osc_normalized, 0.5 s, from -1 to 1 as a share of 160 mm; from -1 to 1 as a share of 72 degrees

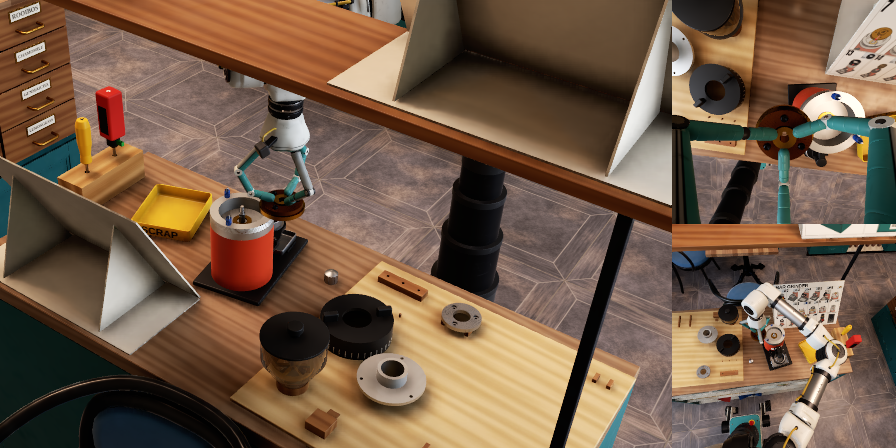R 532 -171 1034, 0 0 -100, -36 -93 0, 25, tips 0 -16 166, 18 10 167, -17 10 167. Base. Camera 1653 625 1991, -70 -42 -58, -55 83 6

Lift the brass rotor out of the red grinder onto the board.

[-0.099, 0.782, -0.275, -0.001, 0.001, -0.101, 0.89, 0.000, 0.000, 0.000, 0.000, 0.000, 0.000, 0.000, 0.000, 0.000, 0.000, 0.000, 0.000]
